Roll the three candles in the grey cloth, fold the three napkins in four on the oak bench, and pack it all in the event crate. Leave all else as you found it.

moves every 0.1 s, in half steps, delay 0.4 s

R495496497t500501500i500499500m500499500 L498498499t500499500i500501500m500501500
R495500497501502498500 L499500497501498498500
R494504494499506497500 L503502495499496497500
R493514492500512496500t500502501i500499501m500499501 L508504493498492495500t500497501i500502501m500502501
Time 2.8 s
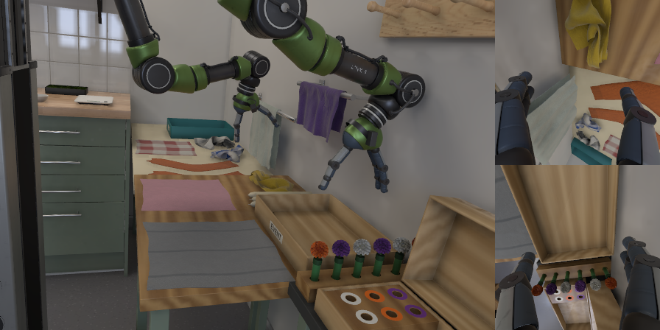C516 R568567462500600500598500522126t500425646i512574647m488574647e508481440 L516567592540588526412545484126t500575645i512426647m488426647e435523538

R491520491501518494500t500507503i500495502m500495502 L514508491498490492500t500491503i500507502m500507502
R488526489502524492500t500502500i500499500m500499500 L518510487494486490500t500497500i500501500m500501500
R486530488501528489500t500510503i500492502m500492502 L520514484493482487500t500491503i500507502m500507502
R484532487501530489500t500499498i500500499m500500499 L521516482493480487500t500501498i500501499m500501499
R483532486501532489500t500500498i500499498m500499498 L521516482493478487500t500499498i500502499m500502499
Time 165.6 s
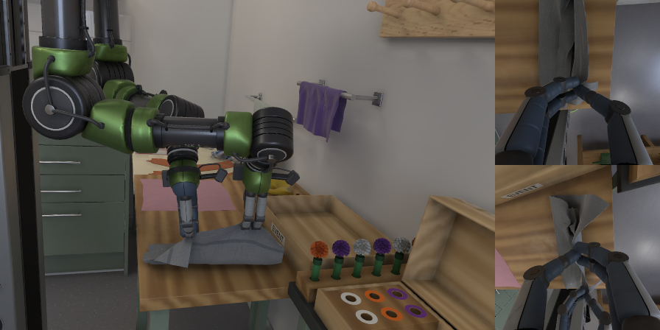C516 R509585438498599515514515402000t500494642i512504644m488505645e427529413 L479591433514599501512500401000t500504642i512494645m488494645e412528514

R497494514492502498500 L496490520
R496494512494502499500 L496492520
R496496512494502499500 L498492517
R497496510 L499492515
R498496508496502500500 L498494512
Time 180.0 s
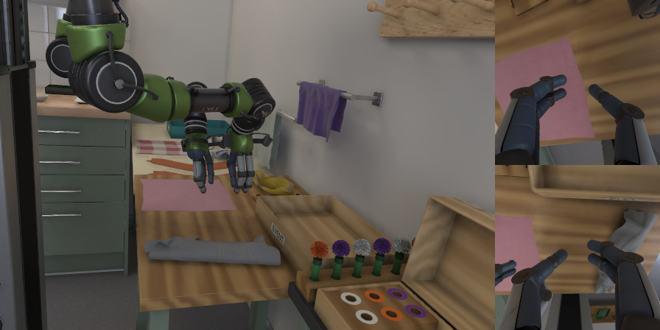C516 R503583490504600496541495409030t500476646i512523647m488523647e440518422 L480592512523596515487519403033t500526646i512476647m488476647e385516521

R481514522500462500500m500502500 L505508566520532501500
R481514524500462500500t500499500 L500508564517530502500m500499500
R478514524500462500500t500499500i500501500m500502500 L496508559514530503500
R476514523500464500500 L491508554511528506500
R474514523500464500500t500498500i500502500 L489506551508528506500t500501499i500499499m500499500
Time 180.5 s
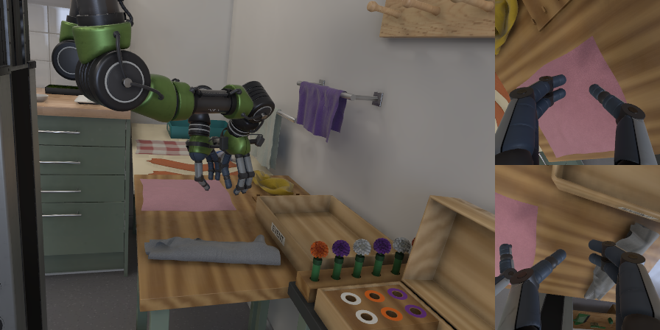C516 R500586493507600497562493422034t500474646i512525647m488525647e443517424 L483595528529593525466534412034t500526646i512475647m488475646e389517519

R472514523500464500500 L486508547507526508500
R469514524500464500500i500502500m500501500 L483508545506526510500t500501500i500499500
R463514526500466500500 L482508542506524510500
R463514528500466500500t500499500m500502500 L483506541504524509500t500501500i500499500m500499500
R458514527500464500500 L480506537503522511500
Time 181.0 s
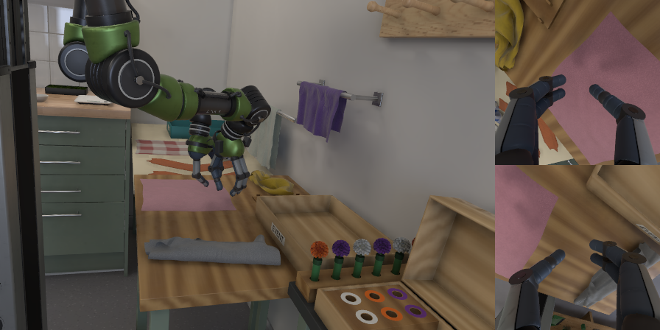C516 R496589498507600499581493442038t500472646i512526647m488527647e445516428 L482597540532591526447539425035t500527645i512475647m488474646e392518518

R457514529499464502500t500499500i500501500 L478506536505522512500i500499500
R457516529499466502500 L477506538505522512500
R458516527499466502500 L476508537504524514500t500501500i500499500m500499500
R459520526499464502500 L473508538501524514500
R461520527499464502500 L466510538499526515500i500499500m500499500
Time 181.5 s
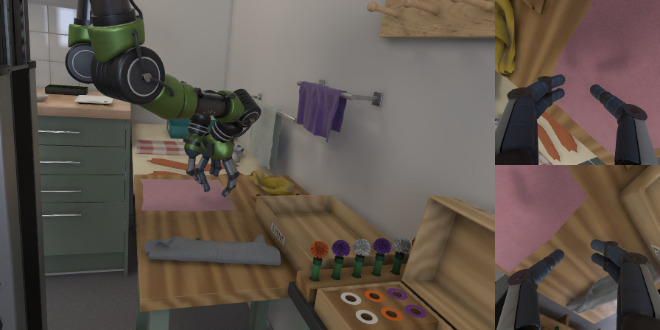C516 R488592504508600501594493466041t500471646i512528647m488529647e447515433 L478599550529593523431537438038t500528645i512473646m488473646e396518517

R457524529499462502500 L453510541495528518500
R454526530498460504500 L442512541491530520500t500501500i500499500m500499500
R453528529498460504500 L435512540487532525500
R458528527498462504500 L432514538484530525500
R463528523498468504500 L440514531485526524500
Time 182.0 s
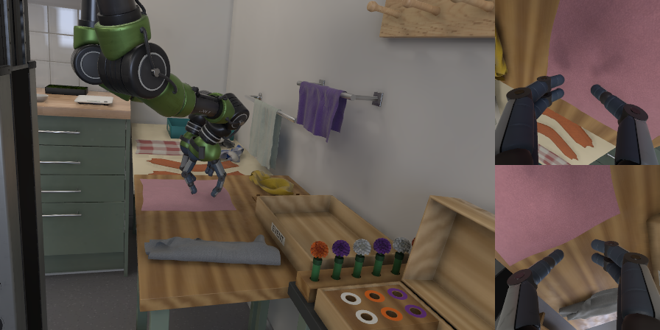C516 R479597511506600501600494493041t500470646i512529647m488529647e448513439 L472601558524595518417530453039t500529645i512472647m488472647e399518518

R473528517499476502500 L451514524487520520500
R482526508499486502500 L468514513491514513500
R490522502 L484514505495506509500
R496518500 L496514500499502506500
R499516497 L499514497
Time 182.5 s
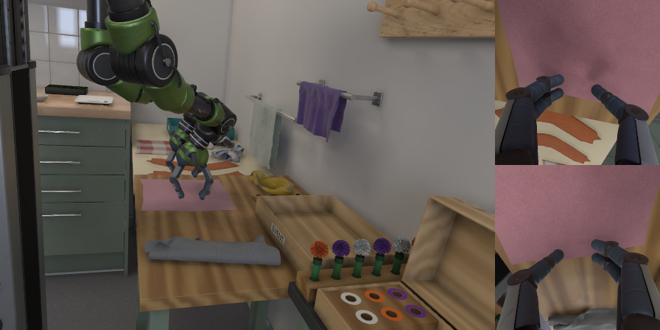C516 R470603517503600501598496521041t500470646i512529647m488529647e450509450 L458604567510599504405511470041t500530645i512472647m488472647e404519520

R500510500 L499512497
R499506497 L499508497
R499504497 L498504499
hold
hold
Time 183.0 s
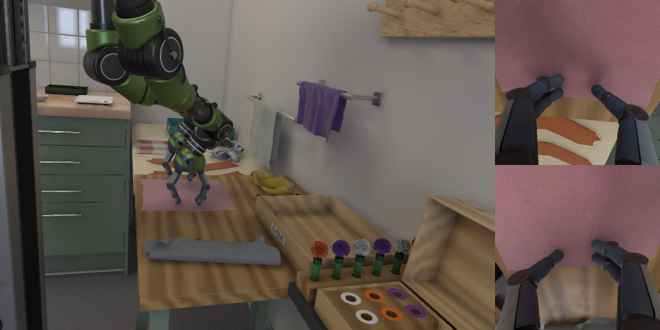C516 R468608518503600501597497525041t500470646i512529647m488529647e451506456 L456608568504600500403504474041t500530645i512472647m488472647e407519522

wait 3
L499500497
R498502499 L499502497
R498506499 L499504497
R499506497 L501506498
R499508497t500499500 L501506498
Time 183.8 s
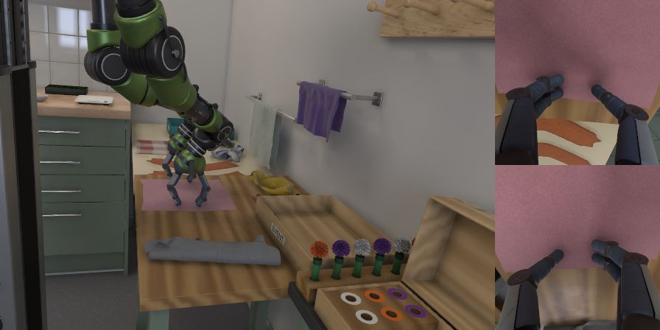C516 R469609518503600501597497525041t500470646i512529647m488529647e452505458 L455609568504600501403504474041t500530645i512472647m488472647e408519523

R499506497 L499508497
L498506499
R499504497 Lt500500501
hold
L499504497
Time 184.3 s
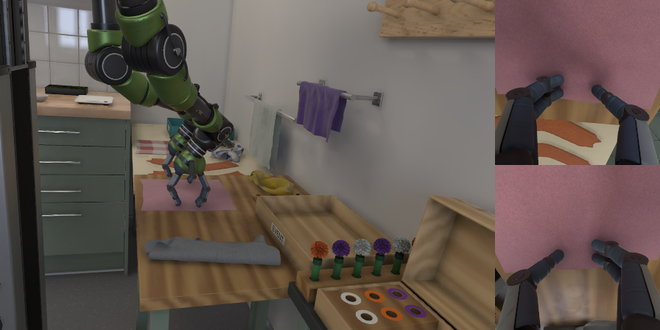C516 R468609518502600501597498525041t500471645i512529647m488529647e453504459 L456609568503600501403503474041t500530645i512472647m488472647e408519523

R497506496t500499501 Lt500500501
hold
hold
Rt500498501
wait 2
Rt500499501i500499500m500499500 Lt500499500
L498504499
R497504496t500502500i500497499m500497499 Lt500498500i500502500m500501500
Rt500506499i500494499m500494499 Lt500494499i500505499m500505499
Rt500510498i500492498m500492498 Lt500498500i500502500m500502500
R499504497t500510497i500492498m500492498 Lt500491498i500506499m500507499
Rt500497501i500503500m500502500 Lt500486496i500510497m500511497
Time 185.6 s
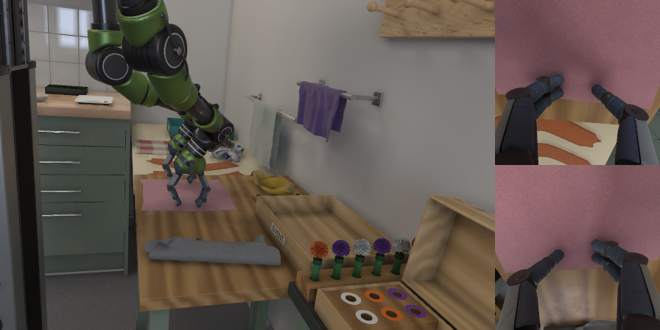C516 R469609518502600501597498525041t500471645i512528647m488528647e453504459 L456609568503600501403503474041t500530645i512472647m488472647e409519523

R499502497t500493502i500505501m500505501 L497504496t500501501i500499500m500499500
R499498497500500500500t500491503 L499498497500500500500t500507502
R497500496t500492503 Lt500510503
Rt500493502 Lt500508502i500497501m500497501
Lt500506502
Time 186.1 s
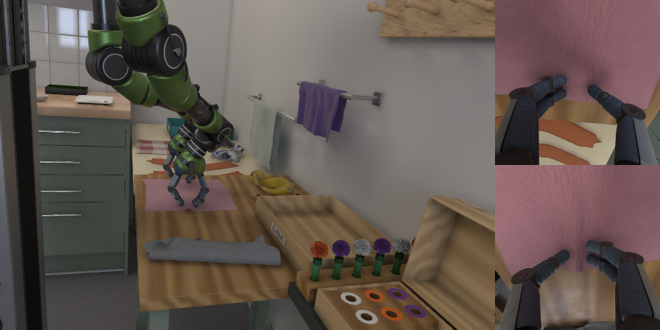C516 R469610518502600501597497525024t500479643i512521645m488521645e453504459 L456610568503600501403503474025t500521643i512478645m488479645e409519523

Rt500495501
hold
L496504498
R497506496
hold
Rt500497500
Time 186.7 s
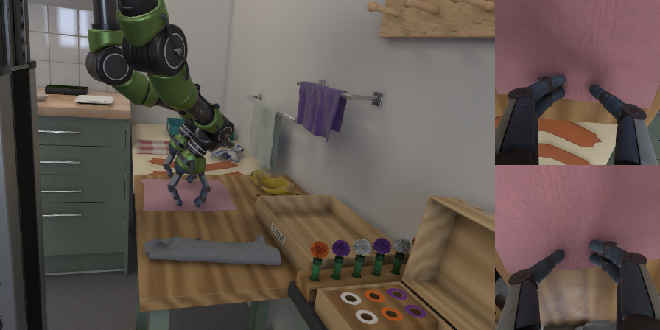C516 R469609519502600501597498525037t500472646i512526646m488526646e453504459 L456609568503600501403503474036t500528646i512474647m488474646e409519523

hold
Rt500498500
Rt500498501
hold
Lt500502500
Lt500501500i500501500
Rt500501500i500499500m500499500 Lt500501500m500501500
Rt500506498i500496499m500496499
Rt500502500i500499500m500499500 Lt500498500i500501500m500502500
R497504496t500508498i500495499m500495499 L498504499t500494499i500505499m500504499
Rt500498501i500501501m500501501 Lt500498500i500502500m500502500
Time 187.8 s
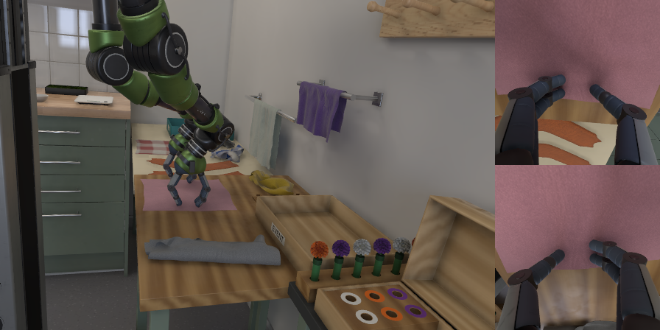C516 R469609519502600500597498525037t500472645i512526646m488526646e453503460 L456609568503600500403503474036t500527645i512474647m488474646e409519523

R499504497t500503500i500497500m500497500 L499504497t500494499i500505499m500505499
Rt500497502i500502501m500501501 L499504497t500500501i500501500m500501500
R499504497t500501501i500498500m500498500 Lt500496499i500504499m500504499
R499506497t500505499i500496499m500496499 Lt500503502i500498501m500498501
Ri500495499m500495499 Li500498501m500499501
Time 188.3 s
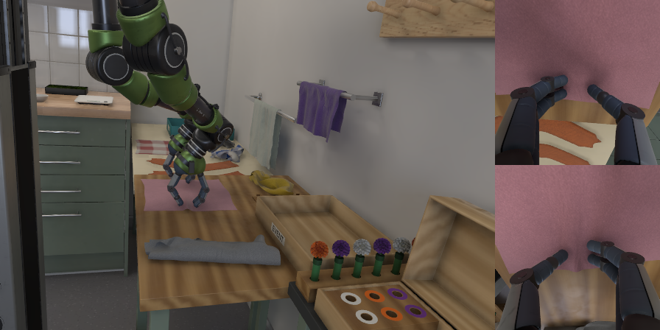C516 R468610518502600500597498525029t500477644i512522646m488523646e453503460 L456610568503600500403503474028t500523644i512478646m488478646e409519523

R499504497i500496499 Lt500503502m500498501
Lt500502501i500500501m500500501
Ri500498500 Lt500501501i500501500m500501500
R497504496t500500501i500499500
Rt500502500i500498500m500498500 Lt500498500i500503499m500503499
R499504497 L498504499t500495499i500505499m500505499
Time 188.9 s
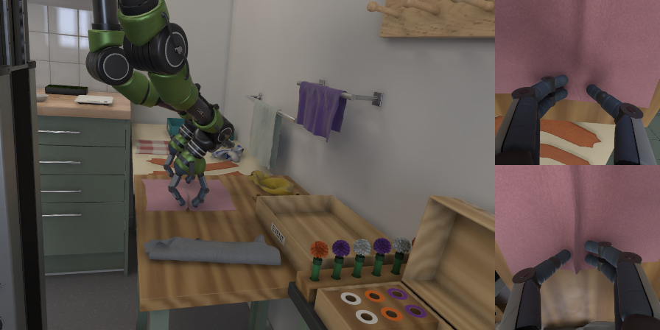C516 R469610518502600500597498525020t500481643i512518645m488518645e453503460 L456609568503600500403503474027t500522645i512478647m488478647e409519524

Rt500501501 Lt500493498i500507498m500507498
Rt500499501 Lt500501501i500500501m500500501
Rt500500501 Lt500501501i500501500m500500501
Rt500499501 L499502497t500499500i500502500m500502500
Rt500498501i500501501m500501501 Lt500499500i500502499m500502499
Li500501500m500501500
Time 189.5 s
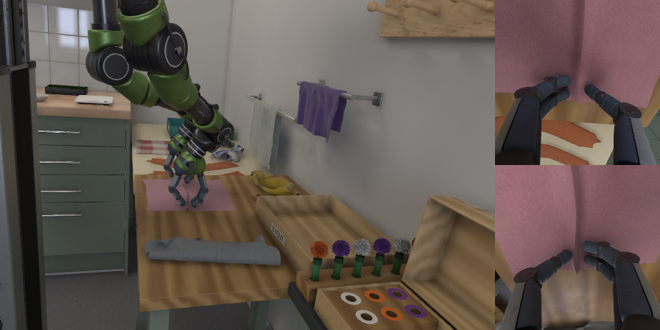C516 R469610518502600500597498525015t500483643i512516645m488516645e453503460 L456610568503600500403503474018t500518644i512482646m488483646e409519524

Rt500500501i500499500m500499500 L499504497t500501501
Lt500503502i500498501m500498501
Rt500504499i500497499m500497499 Lt500502502
Rt500505499i500496499m500496499 Lt500503502i500499501
R499504497t500508497i500493498m500494498 Lt500501501i500501500m500501500
Rm500495499 Lt500497499i500505499m500504499
Rt500505499i500495499m500495499 Lt500493498i500507498m500507498
R497504496t500502500m500497500 Lt500492497i500508497m500508497
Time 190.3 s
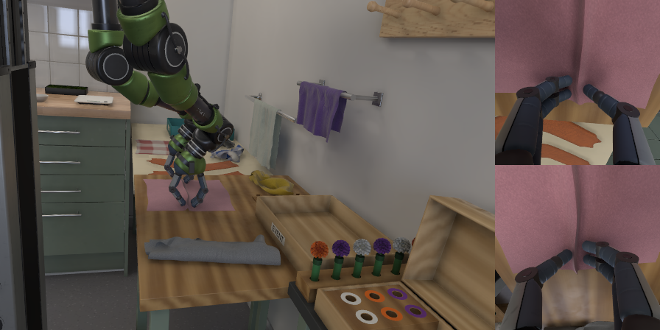C516 R468610518502600500597498525014t500484643i512515645m488515645e453503460 L456610568503600501403503474016t500517644i512483646m488484646e409519524

Rt500500501i500499501m500499501 Li500505498m500506498
R497504496t500498501i500501501m500501501 Lt500499500i500502500m500502500
Rt500497502i500502502m500502502 Lt500502501i500499501m500499501
Rt500496502i500503502m500503502 L498502499t500504503i500498502m500498502
L498504499i500497502m500497502
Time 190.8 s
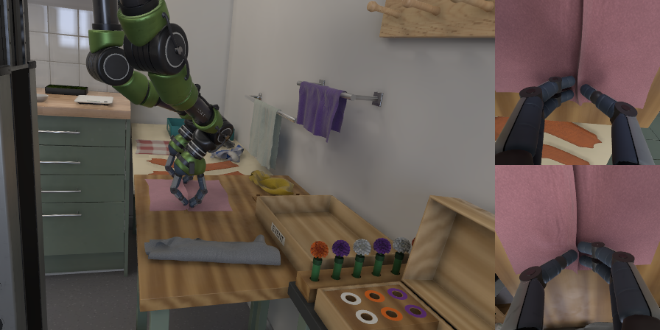C516 R469610518502600501597497525000t500491641i512509644m488509644e453503460 L456610568503600500403503474005t500511643i512489645m488489645e409519524

Rt500496502i500504502
R497504496t500495502m500504502 Lt500504502
hold
Rt500495502i500504502
Rt500495503i500505502m500505502 L498504499i500497501m500497501
R497504496 Lt500505503i500496502m500496502
Rt500494503 Lm500497502
Rt500498501i500501501m500501501 Lt500504502
R497504496t500502499i500497499m500497499 Lt500504502m500497501
Rt500506497i500494498m500494498 L496504498t500505502i500497501
Rt500505498 Li500498501m500498501
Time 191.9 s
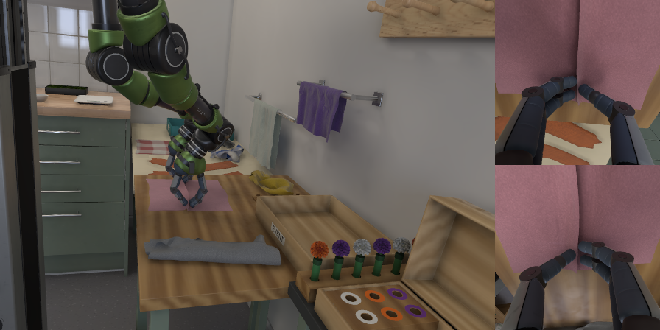C516 R469610519502600501597497525005t500489644i512511645m488511645e453503460 L456610568503600500403503474004t500511644i512490646m488490645e409519524

Rt500509497i500493498m500493498 Lt500501501i500501500m500501500
Rt500509496i500493497 Lt500497499i500504499m500504499
R497504496i500493498m500493498 Lt500494498i500506498m500506498
Rt500507497i500494498m500494498 Lt500494498i500506498m500506498
R497504496t500505498i500496499m500495499 Lt500497499i500503499m500503499
Rt500504499m500496499 Lt500499500i500501500m500501500
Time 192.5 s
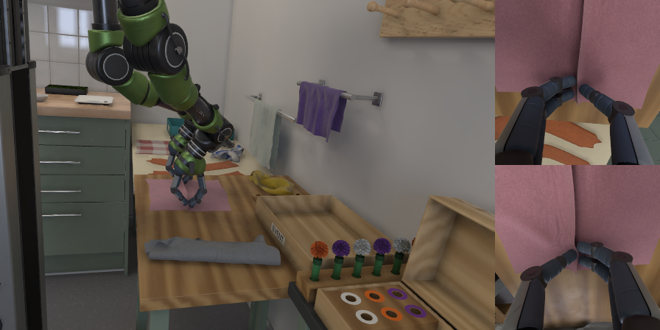C516 R469610518502600501597497525000t500491643i512508644m488508644e453503460 L456610568503600500403503474005t500511644i512489646m488489646e409519523

Ri500497499m500497499 L498504499t500501501i500500501m500499501
Rt500503500i500498500m500498500 Lt500502501i500499501
Rt500502500 Lt500503501m500498501
Ri500499500m500499500 Lt500503502i500498501
Rt500505498i500495499m500495499 Lt500500501i500501500m500500501
Lt500497499i500503499m500502499
R497504496t500510495i500492497m500492497 L498504499t500492497i500507498m500506498
Rt500511495i500491497m500491497 Lt500489494i500510496m500509496
Ri500491496m500491496 Lm500509496
Lt500489495
hold
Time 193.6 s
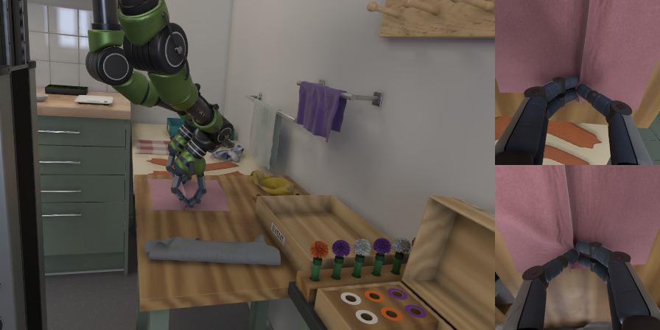C516 R469610519503600501597497525000t500492643i512506645m488507645e453503460 L456610568503600500403503474000t500507643i512493645m488493645e409519523

Rt500511495
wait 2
R498502495 L498502499
L498500499
R498498495 L498498499
R498496495 L498496499
R498490495501498498500 L498490499503500499500
R497486496502498496500 L499486497m500509497
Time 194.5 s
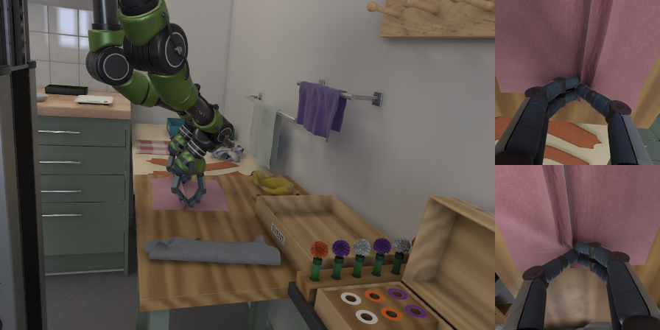C516 R469610519503600501597497525000t500493643i512505644m488506645e453503460 L456610568503600500403503474000t500506643i512494645m488494644e409519523

R497484496500498496500 L497482496502500496500i500510496
R497482496500500496500 L499480497
R500478496501500494500 L498476499501500494500m500509496
R502474496502500492500 L503474499502500492500
R505468496502500488500 L504470497504500488500
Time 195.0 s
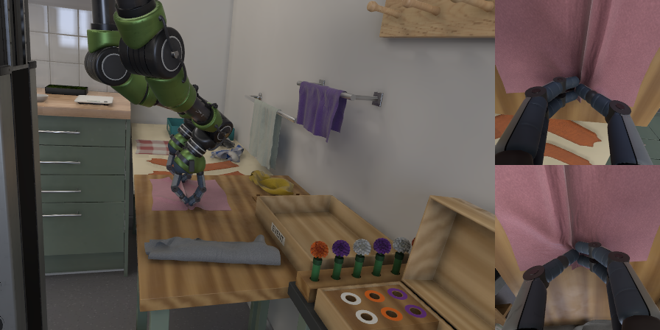C516 R469608519504600501597496525000t500494643i512505645m488506645e452505457 L456609568504600501403504474000t500506643i512494645m488495645e408519523

R507464495503500486500 L509466496503500486500t500489494
R510462494505500482500 L510462494505500482500
R511460492505500482500 L512460495505500482500
R513458493505500482500 L512458495506500480500
R514458494503500481500 L514456496503500481500
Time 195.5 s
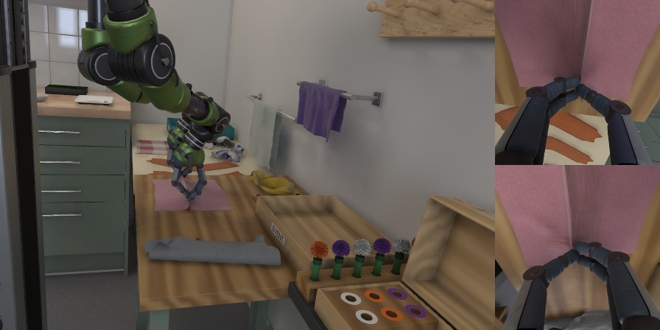C516 R469603518510600502596490525000t500494643i512505645m488506645e448509451 L457603568509600502404510474000t500506643i512494645m488495645e405519520

R517458493503500481500 L514456494503500481500
R517458493503500481500 L518458496505500482500
R518458492505500482500 L519458494505500482500
R520456493505500482500 L522456493505500482500
R524454490505500482500 L524452493505500482500
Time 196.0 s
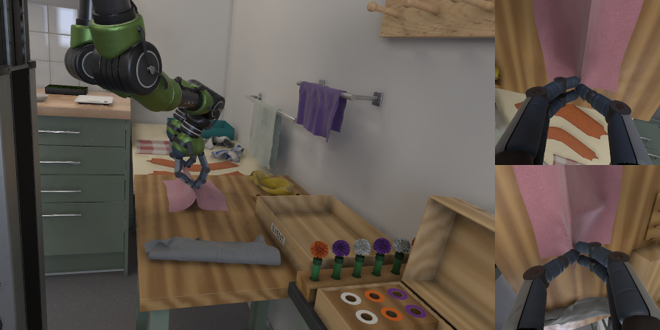C516 R473594518523597505594477525000t500494643i512505645m488506645e443513443 L460594567523597505406524475000t500506643i512494645m488495645e399518515

R527454492503500481500 L525452491503500481500
R528456490503500481500 L525456491505500482500
R524460493504500484500 L524460493504500484500
R520468493502500488500 L519468494502502488500
R513476493501500489500 L514476496501500489500
